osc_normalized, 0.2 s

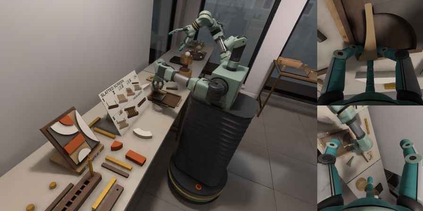R 457 -65 482, 60 23 -76, 69 -62 36, 142, tips 0 -82 147, 71 41 147, -71 41 147. L 572 -46 42, -2 0 -100, -51 86 1, 34, tips 0 25 146, 22 -13 146, -21 -12 146. Base. Camera -120 1146 827, 40 -72 -57, -83 -54 11

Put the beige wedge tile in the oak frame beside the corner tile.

[0.000, 0.000, 0.000, 0.000, 0.000, 0.000, -1.00, 0.000, 0.000, 0.000, 0.000, 0.000, 0.000, 0.000, 0.000, 0.000, -0.002, 0.010, -0.024, 0.000, 0.000, 0.000, 0.74, 0.000, 0.000, 0.000, 0.000, 0.000, 0.000, 0.000, 0.000, 0.000, 0.000, 0.000, 0.000]
